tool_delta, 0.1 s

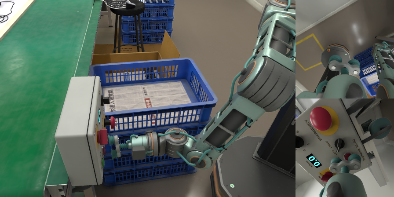R -93 537 415, -100 1 -10, 4 96 -27, 40. L 354 357 297, 0 100 0, -82 0 58, 40. Camera 1296, 2 65 76, 100 -3 0

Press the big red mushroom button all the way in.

R520494472501500500500 L499499500500500500500
